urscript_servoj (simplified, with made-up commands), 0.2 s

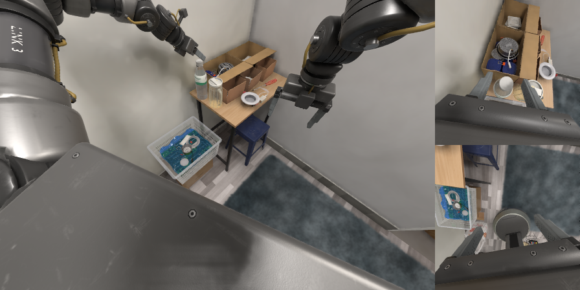R joints 139 -3 -139 104 -29 38 -164, 483 -44 261, 0 -1 -100, -1 -100 1, 110. L joints -58 137 35 82 -19 10 117, 726 411 244, 65 -24 -72, -35 -94 0, 62. Torso joints 642. Camera 104 42 595, 49 20 -85, 40 -92 1
right: servoj([2.4317, -0.0582, -2.4321, 1.8142, -0.5106, 0.6569, -2.8586])
right: rq_move(0)
left: servoj([-1.0105, 2.3827, 0.6146, 1.4280, -0.3315, 0.1768, 2.0507])
left: rq_move(111)
set_torso([0.642])

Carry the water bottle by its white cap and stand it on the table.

right: servoj([2.4306, -0.0577, -2.4332, 1.8130, -0.5104, 0.6573, -2.8600])
left: servoj([-1.0497, 2.3847, 0.6176, 1.4210, -0.3072, 0.1565, 2.0451])
